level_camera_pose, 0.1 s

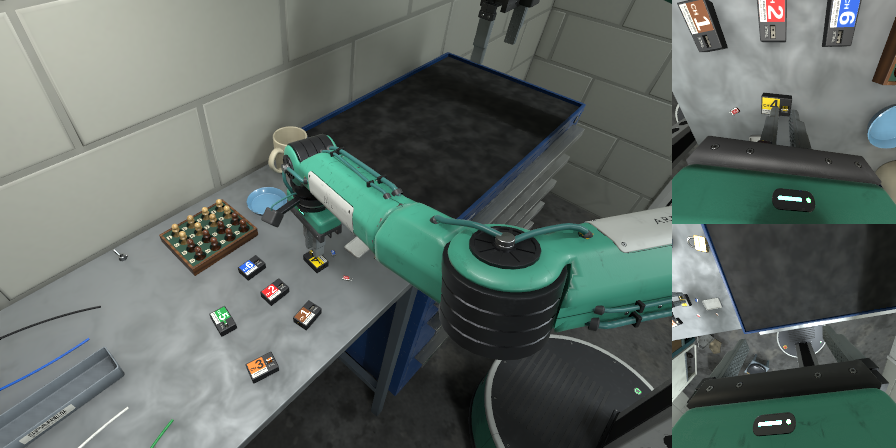R 297 304 746, 0 100 0, 70 0 72, 110. L -26 610 525, 1 100 -1, -58 1 81, 16. Camera 1545, 2 72 69, 100 -3 0
R574576436500600500570500572110 L494653381501600499442501581016

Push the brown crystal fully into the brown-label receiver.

L496649381500600500448501585016
